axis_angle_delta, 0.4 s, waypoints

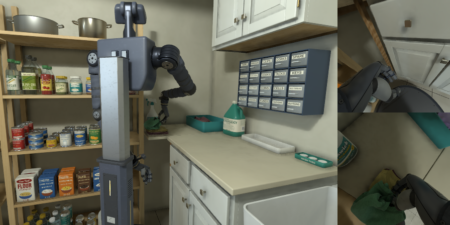R 524 1 1000, -40 51 -76, 47 -60 -65, 0, tips 15 42 122, 21 57 125, 4 56 124, -13 52 122, -27 55 110. L 139 -68 675, -13 -35 -93, -98 18 7, 25, tips 15 -27 124, 21 -67 125, 4 -67 125, -12 -67 122, -28 -69 109. Base. Camera -946 -546 1286, 95 30 -13, 30 -95 1

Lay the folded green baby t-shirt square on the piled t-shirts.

right position: 0.8 -1.2 -1.8; rotation: -0.02 0.06 -1.00 0.5; gripper: 0.0; thumb: 0.1 0.8 -0.3; index: 0.0 -0.6 -0.2; middle: 0.0 0.0 0.0; ring: 0.0 0.0 0.0
left position: 0.0 0.0 0.0; gripper: 2.5; thumb: 0.0 0.0 0.0; index: 0.0 0.1 0.1; middle: 0.0 0.0 0.0; little: 0.0 0.0 0.0
base: 0.0 0.0 0.0
